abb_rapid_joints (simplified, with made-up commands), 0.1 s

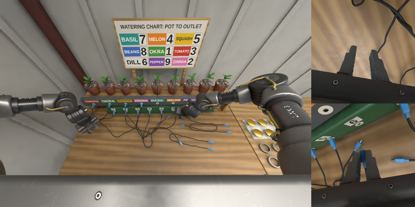R joints 81 29 -125 100 -27 -30 -21, 547 -161 108, 41 24 -88, -11 -94 -31, 12. L joints 83 57 -117 112 -62 -21 13, 417 408 133, 7 8 -99, 78 -63 0, 27. Torso joints 912. Base. Head 0 52. Camera 126 -1 781, 62 0 -79, 0 -100 0
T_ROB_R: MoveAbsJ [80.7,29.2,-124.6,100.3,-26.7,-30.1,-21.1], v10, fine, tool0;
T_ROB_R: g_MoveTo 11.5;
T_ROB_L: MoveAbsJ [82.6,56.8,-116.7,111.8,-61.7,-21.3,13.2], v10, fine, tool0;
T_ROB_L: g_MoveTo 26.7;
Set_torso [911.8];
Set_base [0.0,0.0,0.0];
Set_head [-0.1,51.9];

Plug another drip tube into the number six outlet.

T_ROB_R: MoveAbsJ [79.2,30.3,-124.6,97.5,-20.5,-26.6,-31.7], v150, fine, tool0;
T_ROB_R: g_MoveTo 0.0;
T_ROB_L: MoveAbsJ [82.6,56.9,-116.7,111.7,-61.7,-21.2,13.1], v10, fine, tool0;
Set_base [0.1,0.0,0.0];
